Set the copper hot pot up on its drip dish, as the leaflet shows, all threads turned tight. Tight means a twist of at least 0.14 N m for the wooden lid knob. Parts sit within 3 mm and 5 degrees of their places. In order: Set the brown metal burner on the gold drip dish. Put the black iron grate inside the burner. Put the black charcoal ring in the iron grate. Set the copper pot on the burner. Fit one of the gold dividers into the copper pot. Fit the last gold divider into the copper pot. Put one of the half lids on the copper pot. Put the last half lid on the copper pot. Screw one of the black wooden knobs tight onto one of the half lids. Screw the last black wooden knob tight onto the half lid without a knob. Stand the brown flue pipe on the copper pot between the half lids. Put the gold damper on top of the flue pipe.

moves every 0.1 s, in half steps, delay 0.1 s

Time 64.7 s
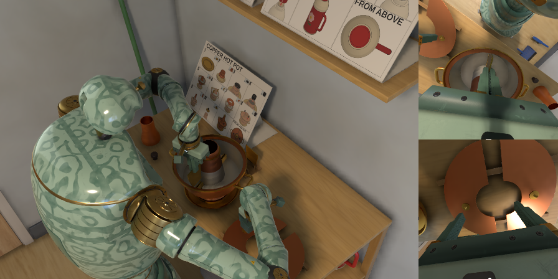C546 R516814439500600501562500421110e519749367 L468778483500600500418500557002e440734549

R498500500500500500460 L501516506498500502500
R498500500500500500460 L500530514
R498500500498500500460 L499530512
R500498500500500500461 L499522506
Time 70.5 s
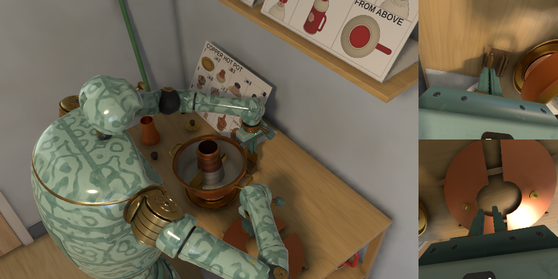C546 R516815439500600500562500421019e520749367 L519810529500600500417500444002e448744534

hold
hold
L500472500
L498442500500498500500
L494416497500490500500
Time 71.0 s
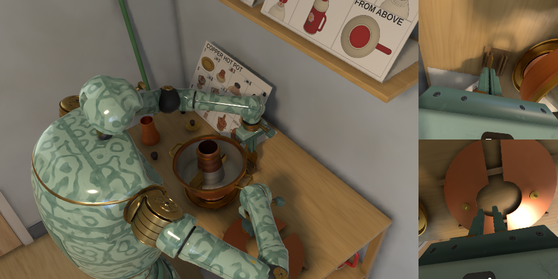C546 R516815439500600500562500421019e520749367 L519806529500600500417500444002e448743535

L488402497500480500500
L484394496500472500500
L481392494500466502500
L477394491498464502500
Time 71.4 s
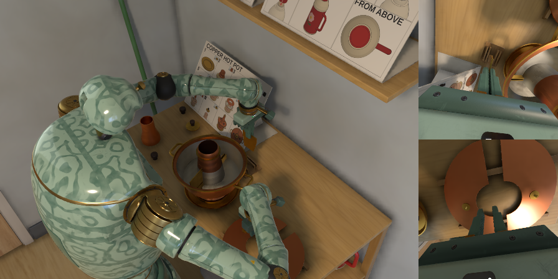C546 R516815439500600500562500421019e520749367 L517785528501600501428501431002e445734542

L473402491498462502500
L469430492500448502500
L469460490500436502500
L469480490498430502500
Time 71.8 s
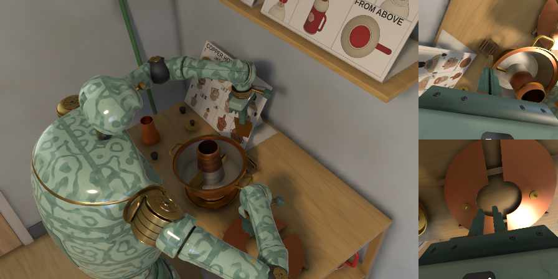C546 R515815439500600500562500421019e520749367 L511768527500600501456501410002e442721548

L467488490498426502500
L465494490498424500500
L463496488500424500500
L465498490500426502500
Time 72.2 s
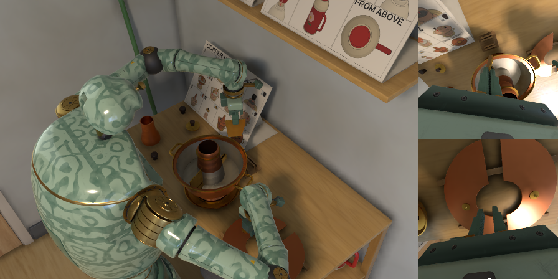C546 R515815439500600500562500421019e520749367 L504766525501600500511500401002e437714552

L469502490498426502500
L463506490498426500500
L457514489500428500500
L463528490500440500500
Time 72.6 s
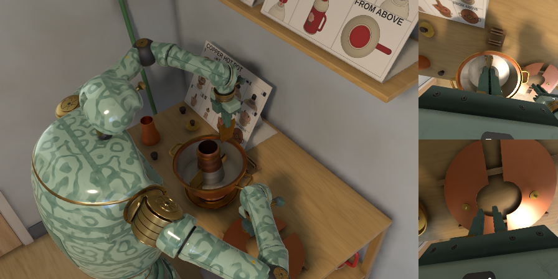C546 R516815439500600500562500421019e520749367 L496767522501600500563500422002e432708556

L475542491498456502500
L488544497498476502500
L496536500500492500500
L498520500
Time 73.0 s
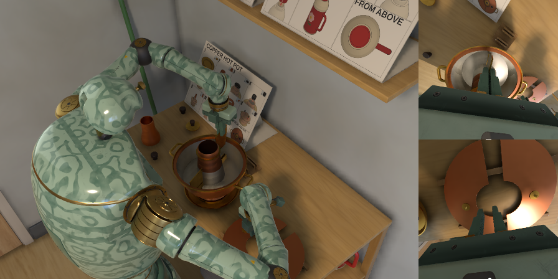C546 R516815439500600500562500421019e520749367 L492776521500600500582500443002e430709558

hold
hold
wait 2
L501518494
L501534488
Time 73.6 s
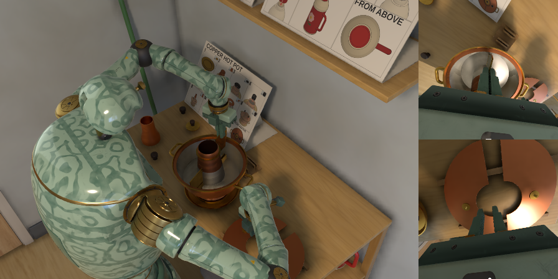C546 R516815439500600500562500421019e520749367 L492778521500600500582500443002e430710558

L501534490
L501524494
L498518496
L498516498
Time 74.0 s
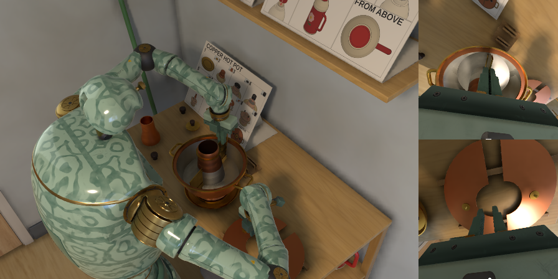C546 R516815439500600500562500421019e520749367 L492785519500600500582500443002e432714557

L500516500
L498518500
L498518498
L498516498
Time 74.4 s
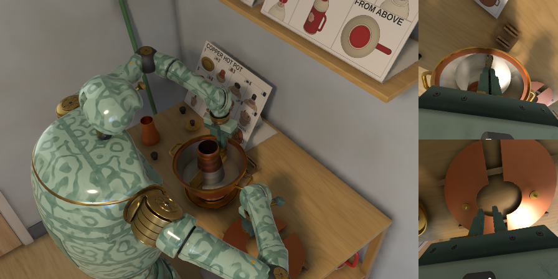C546 R515815439500600500562500421019e520749367 L492789519500600500582500442002e432717557

hold
hold
L500504500
hold
R498498502 L500504500500500500516
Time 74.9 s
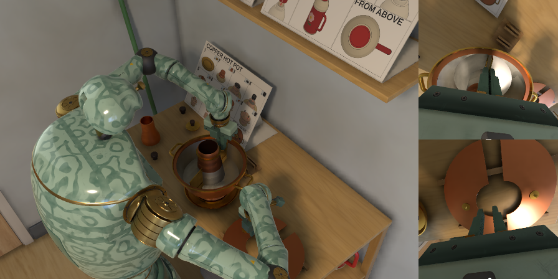C546 R515814439500600500562500421019e520749367 L492791519500600500582500442002e433718557

R490498517
R480498532 L500500502
R471496545 L498474502
R466494548 L493450507
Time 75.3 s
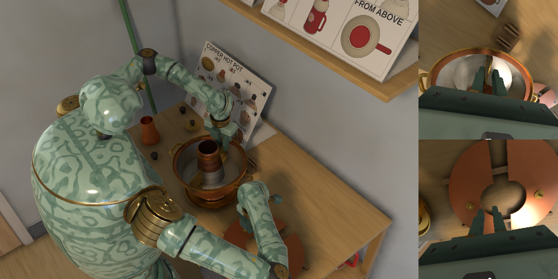C546 R513814443500600500562500421019e520751371 L492791519500600500582500442018e433718557

R472496537500500502500 L482450534
R483496524 L468464565
R492498513 L460484584
R495498505 L457504590
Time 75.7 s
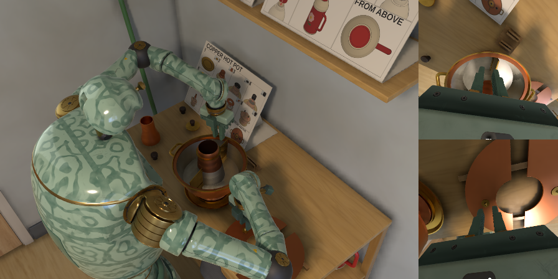C546 R508814451500600500562500421019e522753380 L488782527500600500582500442018e426712561

L455518589
L456524587
L458532588
L460536586
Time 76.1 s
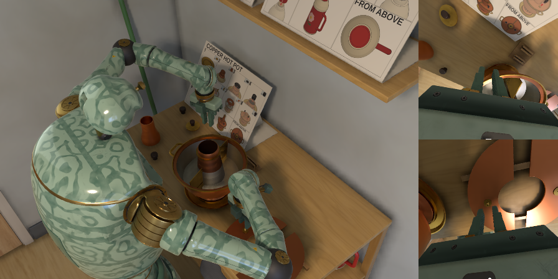C546 R507813452500600500562500421019e522754381 L479785546500600500582500442018e411716569

L460540586
L460540586
L458540584
L458540584
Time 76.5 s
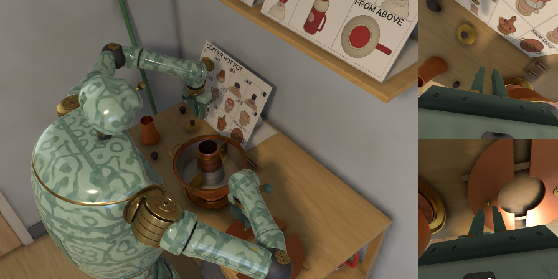C546 R507813452500600500562500421019e522754381 L470793566500600500582500442018e399722573

L458540584
L460540584
L460540586
L460540586
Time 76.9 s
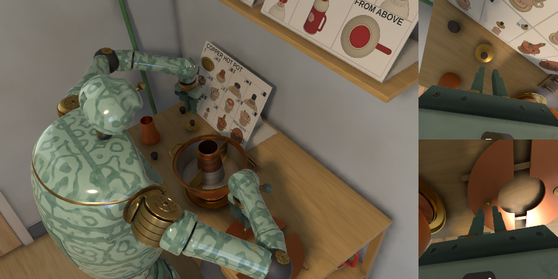C546 R507813452500600500562500421019e522754381 L461803584500600500582500442018e392727574

L460540584
L462538580
L468532567
L476524552
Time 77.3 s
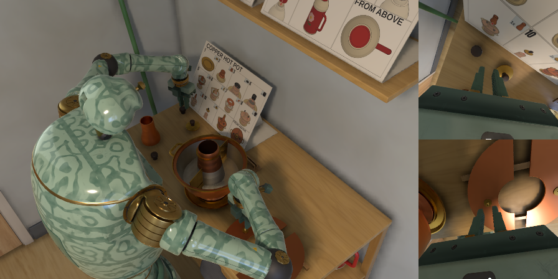C546 R507813452500600500562500421019e522754381 L452812603500600499582500442018e390732573

L484514532
L492506515
L497502506
hold
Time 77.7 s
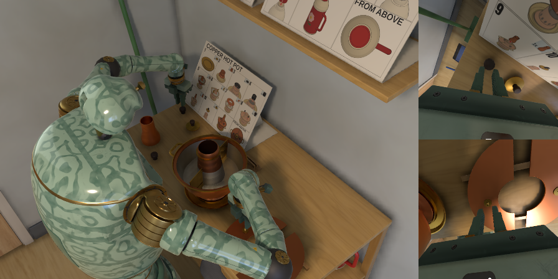C546 R507813452500600500562500421019e522754381 L448816611500600500582500442018e391735572

hold
hold
R500518500498506500500 L500498498500498500532
R502534502498510498500
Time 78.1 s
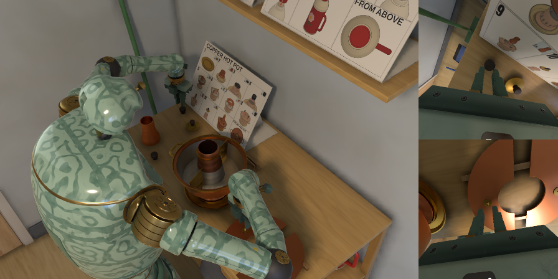C546 R507814452500600500561500421019e522754381 L448816611500600500582500442019e392735572

R502536502
R500532502
R498526500502502500500
R500518498
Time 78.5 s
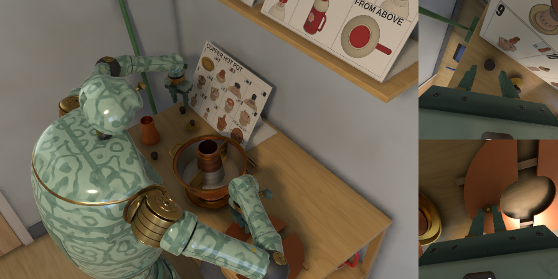C546 R507822452500600499558499419019e520757382 L448816611500600500582500443050e392735572

R500510500500500500500
R500502500
hold
hold
R500500500500500500481
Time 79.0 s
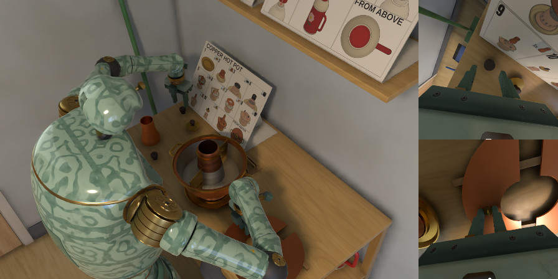C546 R508824452500600499558500418019e520759382 L448816611500600500582500443050e392735572

hold
hold
hold
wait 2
R500474498
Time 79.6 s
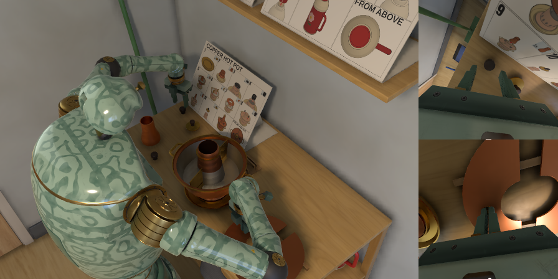C546 R508824452500600499558500418005e520759382 L448816611500600500582500443050e392735572

R498446500
R496420504
R493402505
R493394507500498500500
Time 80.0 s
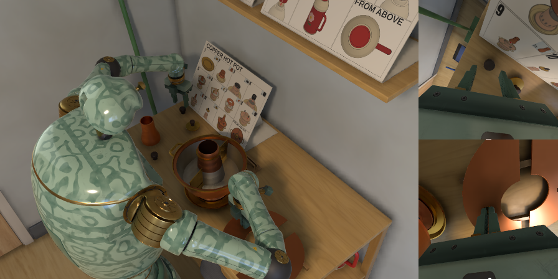C546 R507813452500600500558500418005e522754382 L448816611500600500582500443050e392735572

R491396509
R484398518500496500500
R476402529
R467410542498494500500
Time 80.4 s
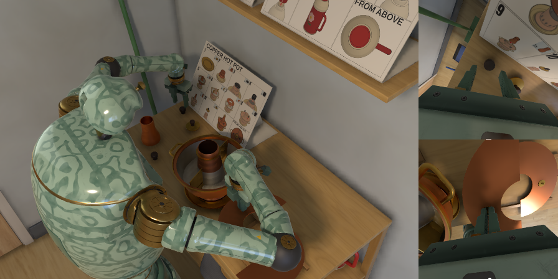C546 R505791455500600500559500419005e528740386 L448816611500600500582500443050e392735572

R458420553500490500500
R453426561500488502500e506452589
R450432565500490502500
R447442570500490500500
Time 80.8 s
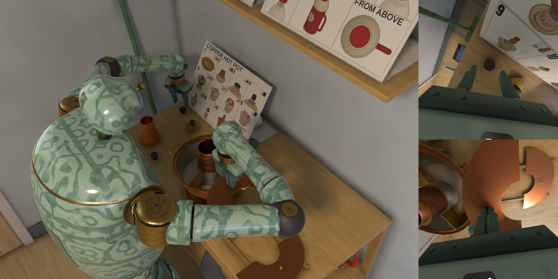C546 R497773466500600500564500423005e531728403 L448816611500600500582500443050e392735573

R443454574502488500500
R439470577502488500500
R438482581502488500500
R438488583502486500500e457498594
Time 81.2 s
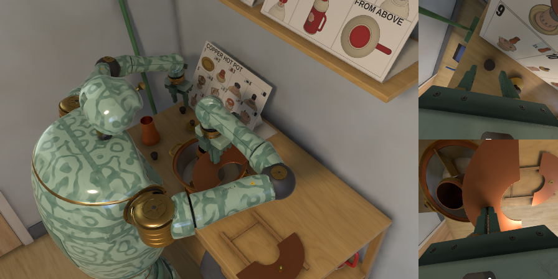C546 R485763482500600499570499429005e527719424 L448816611500600500582500443050e391735573

R438492583502486500500e449504591
R438496583502488500500e444506586
R438504581502488500500
R445524574502488500500
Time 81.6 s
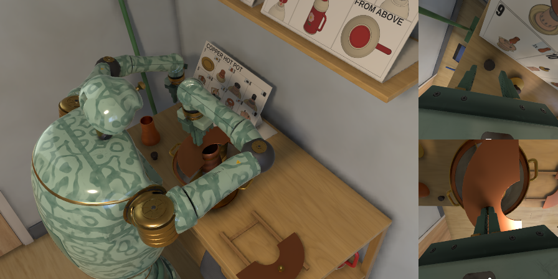C546 R471762500500600499577499436005e515718445 L448816611500600500582500443050e392735572

R454548563502490500500
R469570545504494500500
R481580528504496500500
R490566513
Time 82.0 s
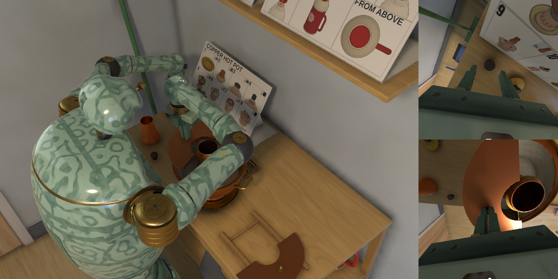C546 R461771514500600499581499442005e504726457 L448816611500600500582500443050e392735572

R498546504
R498524500
hold
R500500498
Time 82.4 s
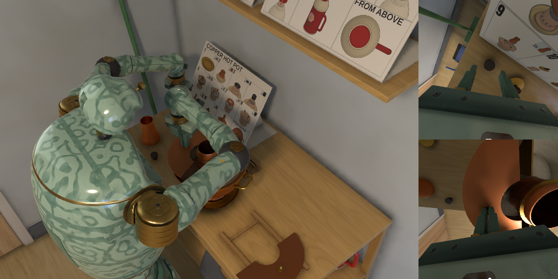C546 R460782516500600500582500442005e501735457 L448816611500600500582500443050e392735572

hold
hold
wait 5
R509512491498500500500
R518524486496500500500
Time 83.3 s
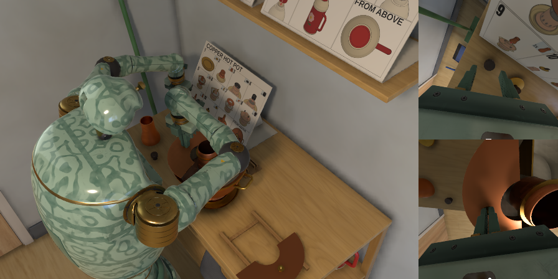C546 R460783516500600500582500442005e501735457 L448816611500600500582500443050e392735572

R520518486
R518508488
R511508489
R507510493e503516492
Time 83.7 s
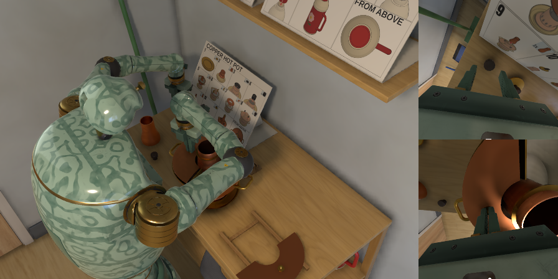C546 R464787513500600499582499442005e504738454 L448816611500600500582500443050e392735572

R504512496
R502514498
R500510498
hold
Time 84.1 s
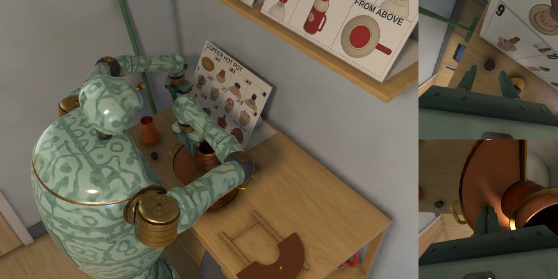C546 R465790513500600499582499442005e504741453 L448816611500600500582500443050e392735572

hold
R500502498500500500514
hold
hold
hold
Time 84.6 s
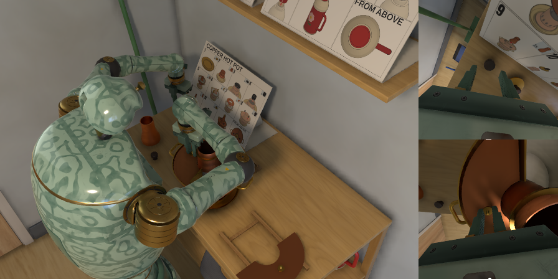C546 R465790513500600499582499442019e504741453 L448816611500600500582500443050e392735572

R498498498
R498476498
R500446498
R502420496
R508408487500502500500
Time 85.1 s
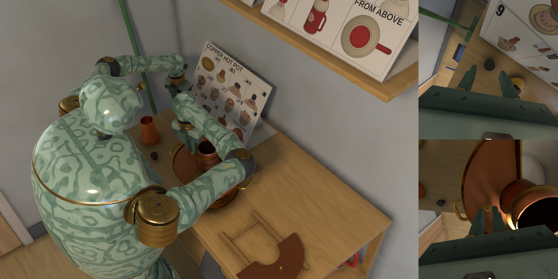C546 R465784512500600499582499442019e505737453 L448816611500600500582500443050e392735572

R522414466500504500500
R535430446498506500500
R549458429498506500500
R556484418500508500500e557492422
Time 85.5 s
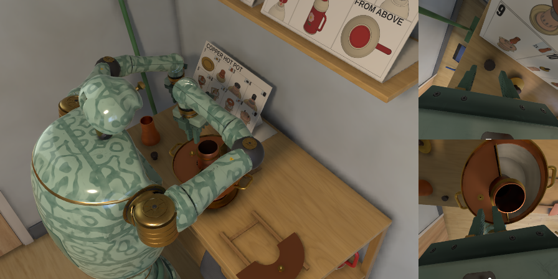C546 R470766506500600499580499440019e512722449 L448816611500600500582500443050e392735572

R559500412500508502500e554508414
R561510412498508500500e549510409
R560520414498508500500e541516406
R556530416498508500500e533526403
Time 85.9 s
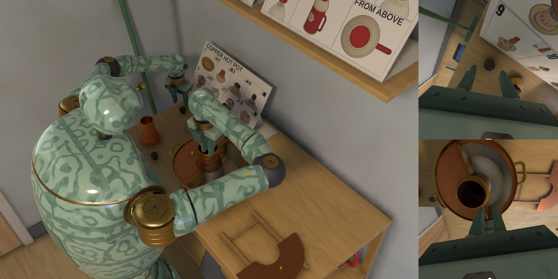C546 R483765488500600500576500436019e524722430 L448816611500600500582500443050e392735572

R554542418498508500500e523536404
R553552422498508500500
R553556424498508500500
R553554424498508500500
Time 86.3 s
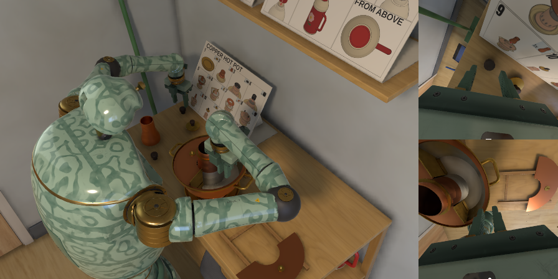C546 R495774470500600500572500431019e530730408 L448816611500600500582500443050e392735572

R551552425498508500500
R549554425500508498500
R551554425500506498500
R551554423498506500500
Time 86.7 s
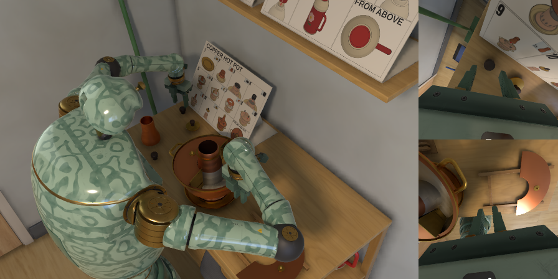C546 R506786454500600500568500427019e529738386 L448816611500600500582500443050e392735572

R551552425498508500500
R551552425500508498500
R551552425500508498500
R551552425500508498500
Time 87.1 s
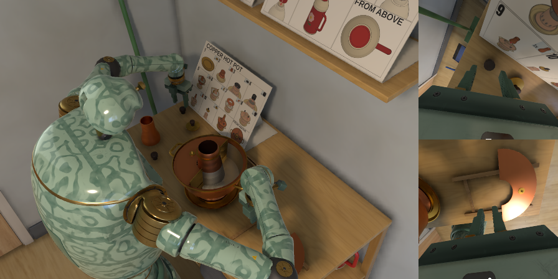C546 R518798438500600499564500423019e522742365 L448816611500600500582500443050e392735572

R551552427500508500500
R546548431500506500500
R539538442500504498500
R529528457500504498500
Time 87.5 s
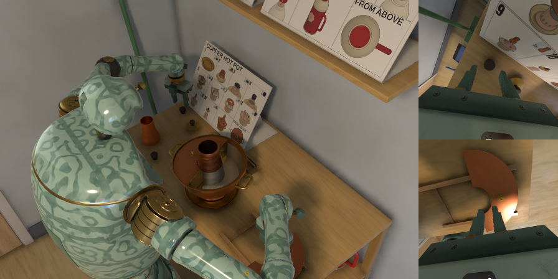C546 R529809422499600499560500420019e515740353 L448816611500600500582500443050e392735572

R517516474
R508508487
R503504494
hold
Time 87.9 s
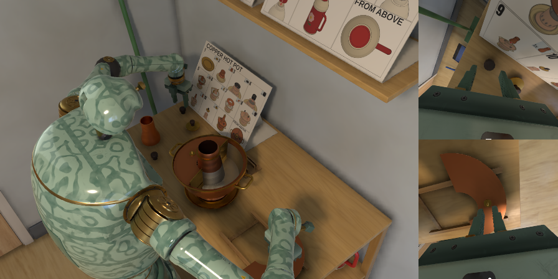C546 R533814415500600500558500419019e512738349 L448816611500600500582500443050e392735572

hold
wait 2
R498514504500502500500
R497530506
R500536504502502500500
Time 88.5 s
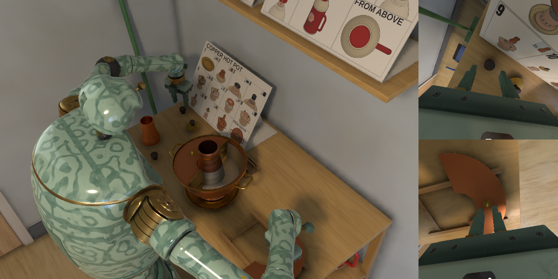C546 R533815416500600500558500418019e513739350 L448816611500600500582500443050e392735572

R500532502
R500524500
R500518500
R500510500
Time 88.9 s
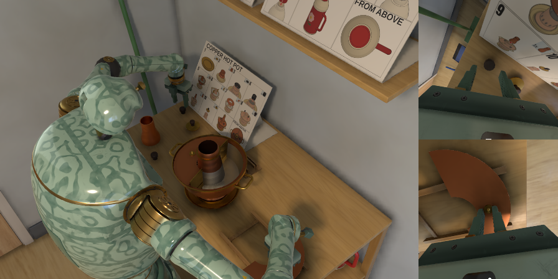C546 R533822416500600500557500418019e513742351 L448816611500600500582500443050e392735572

hold
hold
R498500500500500500481
hold
